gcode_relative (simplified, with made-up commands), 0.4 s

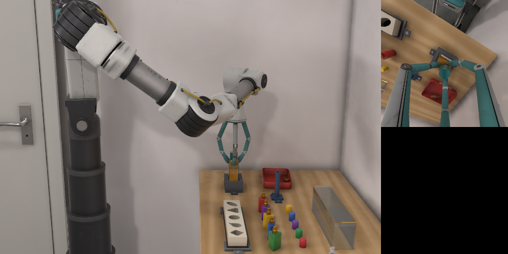R 501 89 102, -1 0 -100, 15 99 0, 26, tips 0 -19 198, 18 8 198, -15 12 198. Base. Camera 154 -1586 684, 11 96 -26, 99 -12 0

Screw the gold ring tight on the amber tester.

G91 G1 X0.0 Y0.0 Z0.0 A0.0 B0.0 C0.0 S29.9
M100 (thumb) 0.0 -16.4 4.2
M100 (index) 26.1 5.6 8.0
M100 (middle) -18.6 17.5 8.1
